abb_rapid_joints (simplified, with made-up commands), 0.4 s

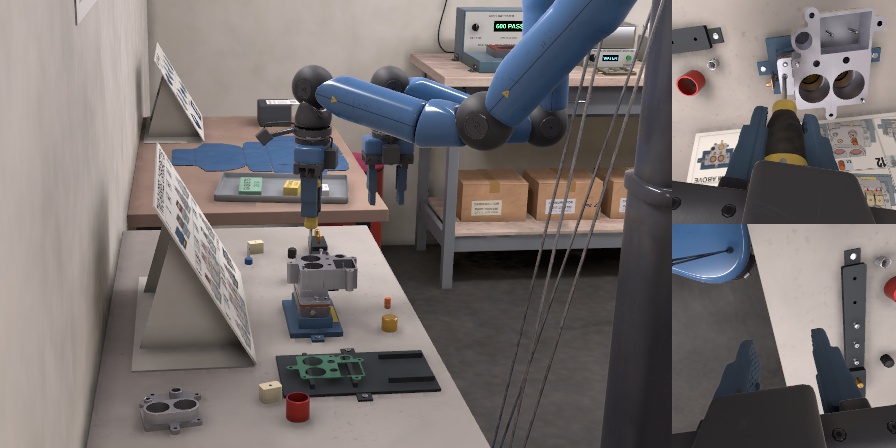R joints 0 -11 121 0 -110 -90, 359 -215 177, 0 0 -100, 100 0 0, 46. L joints -34 30 71 0 -102 -164, 524 -81 199, 0 0 -100, 30 95 0, 28. Torso joints 845. Base. Camera 749 1764 746, -14 -94 -30, -99 14 2
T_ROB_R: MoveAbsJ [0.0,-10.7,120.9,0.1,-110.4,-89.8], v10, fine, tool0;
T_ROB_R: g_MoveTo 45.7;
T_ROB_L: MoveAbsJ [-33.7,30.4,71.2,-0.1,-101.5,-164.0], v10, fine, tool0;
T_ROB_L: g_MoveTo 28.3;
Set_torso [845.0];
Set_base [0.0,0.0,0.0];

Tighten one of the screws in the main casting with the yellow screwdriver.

T_ROB_L: MoveAbsJ [-33.7,30.5,72.3,-0.1,-102.7,-146.8], v20, fine, tool0;
T_ROB_L: g_MoveTo 0.0;
Set_base [0.1,-0.1,0.0];
